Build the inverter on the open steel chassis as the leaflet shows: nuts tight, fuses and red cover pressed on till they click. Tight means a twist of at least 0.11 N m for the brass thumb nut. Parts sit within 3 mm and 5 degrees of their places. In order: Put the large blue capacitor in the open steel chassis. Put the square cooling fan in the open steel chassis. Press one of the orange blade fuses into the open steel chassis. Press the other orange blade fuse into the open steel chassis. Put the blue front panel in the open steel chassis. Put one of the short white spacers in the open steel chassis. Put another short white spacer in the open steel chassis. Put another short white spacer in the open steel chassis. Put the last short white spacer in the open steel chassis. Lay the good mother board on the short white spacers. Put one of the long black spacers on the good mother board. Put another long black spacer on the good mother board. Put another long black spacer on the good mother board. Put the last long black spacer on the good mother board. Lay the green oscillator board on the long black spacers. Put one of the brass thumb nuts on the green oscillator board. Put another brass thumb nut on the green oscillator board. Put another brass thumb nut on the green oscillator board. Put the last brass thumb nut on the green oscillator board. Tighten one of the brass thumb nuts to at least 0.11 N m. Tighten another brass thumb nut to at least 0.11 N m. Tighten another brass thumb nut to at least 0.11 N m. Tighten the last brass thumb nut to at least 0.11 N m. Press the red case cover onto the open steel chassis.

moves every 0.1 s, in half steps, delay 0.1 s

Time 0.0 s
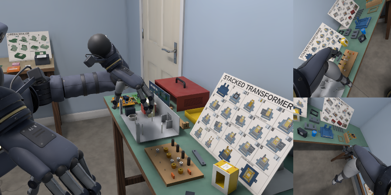C521 R467570334500600500595500470096t515488623i521606624m504606625r487607622l472604602e386567307 L487581445500600500405500530096t515512623i521394624m504394625r487393622l472396602e472579518

hold
R500496500 L500494500
R500484500e500484500 L500482500e500484500
R500466500e500466500 L500468500e500468500
R498454501e502456500 L498456500e500456500
R498446501e503452503 L498446501e500450498
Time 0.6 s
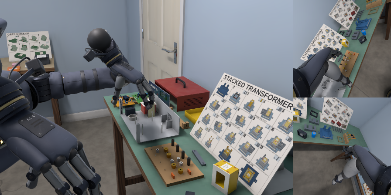C521 R467565334500600500595500470096t515488623i521606624m504606625r487607622l472604602e386563307 L487576445500600500405500530096t515512623i521394624m504394625r487393622l472396602e472575518

R500456500e501458502 L500454502e500458498
R500466500e500466500 L500468500e500468500
R500466500e500466500 L500466498e500466500
R500466500e500466500 L500466500e500466500
R500466500e500468500 L500468500e500468500
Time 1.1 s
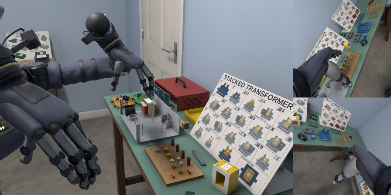C521 R467553334500600500595500470096t515488623i521606624m504606625r487607622l472604602e386552307 L487564445500600500405500530096t515512623i521394624m504394625r487393622l472396602e472564518

R500468500e500468500 L500468500e500468500
R500470500e500470500 L500470500e500468500
R500478500e497474497 L500478500e499474504
Re495484497 Le499486504
hold
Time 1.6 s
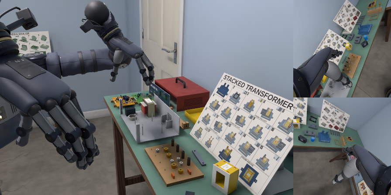C521 R467546334500600500595500470096t515488623i521606624m504606625r487607622l472604602e386543307 L487557445500600500405500530096t515512623i521394624m504394625r487393622l472396602e472555518

hold
hold
hold
hold
R500498502502500499500
R503498505505502497500
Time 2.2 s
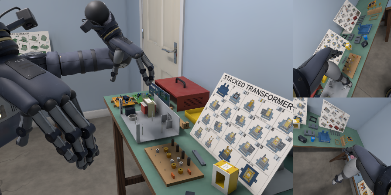C521 R467546334500600500595500470096t515488623i521606624m504606625r487607622l472604602e386543307 L487557445500600500405500530096t515512623i521394624m504394625r487393622l472396602e472555518

R508500508510504494500
R511498513514506491500e491500496
R513496515519508490500e487498495
R514494520524508487500e487502495
R517494525530510487500e488500497
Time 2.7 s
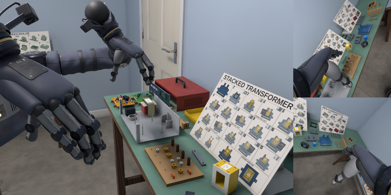C521 R470545337507599511594497466096t515488623i521606624m504606625r487607622l472604602e385543306 L487557445500600500405500530096t515512623i521394624m504394625r487393622l472396602e472554518

R517492531536512486500e486500497
R518488537545512486500e483506494 L500498500
R518488545552512488500e485506494
R518488554562512492500e486500497
R516484563572512499500e490500498
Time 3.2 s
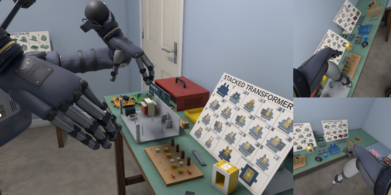C521 R475543348522587545590501455096t515488623i521606624m504606625r487607622l472604602e381543305 L487557445500600500405500530096t515512623i521394624m504394625r487393622l472396602e472554518

R512482569580512509500e495506497
R511484573586510519500e500508498
R509482572589510525500e506504501
R511480566587508533500e510504502
R511476558587508541500e516504504
